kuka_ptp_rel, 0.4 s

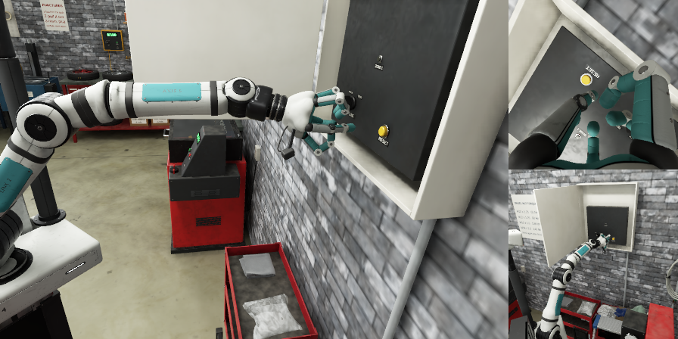R joints -42 29 59 -51 20 -24, 732 524 1601, 88 44 -18, -40 88 25, 20, tips 0 0 146, 25 -8 109, 16 22 108, -16 22 108, -26 -8 108. Torso joints 836. Camera 930 -168 1823, -48 76 -44, 83 56 5

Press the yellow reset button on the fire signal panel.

PTP_REL {A1 1.66, A2 6.16, A3 -7.05, A4 -9.05, A5 -2.54, A6 7.44}
GRIP(19.8)
